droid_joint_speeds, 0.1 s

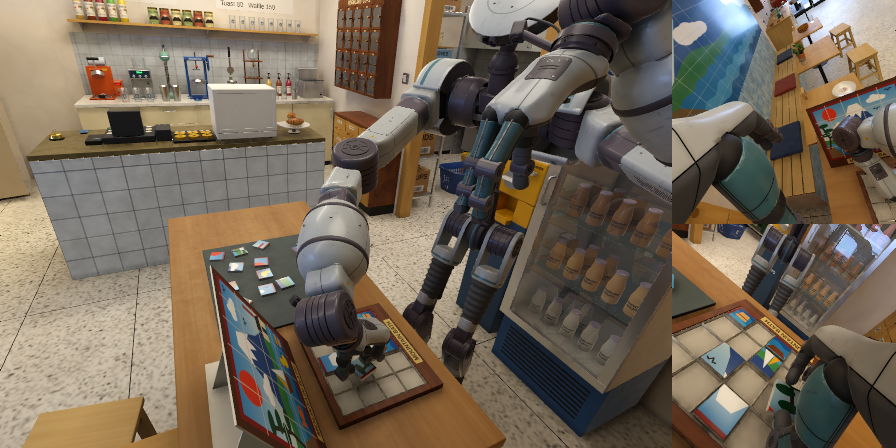R joints 87 -6 -97 37 -67 100 49, 681 140 44, -2 -1 -100, -100 9 2, 23, tips 24 28 134, 25 87 135, 9 56 78. L joints 85 55 -38 114 65 -103 42, 648 304 505, 0 1 -100, -100 0 0, 119, tips 22 14 152, 30 -130 154, 6 -130 154. Torso joints 543. Base. Camera 1091 474 666, -60 -65 -47, -75 66 5

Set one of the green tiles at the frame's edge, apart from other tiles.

[-0.07, -0.32, 0.10, -0.65, 0.11, -0.14, 0.23, 0.94, 0.000, 0.000, 0.000, 0.000, 0.000, 0.000, 0.000, 0.000, 0.000, 0.02, -0.01, 0.00, 0.00, 0.00, -0.01, 0.00, 0.00, 0.000, 0.000, 0.000, 0.000, 0.000, 0.000, 0.000, 0.000, 0.000, -0.003, 0.000, 0.000, 0.00]
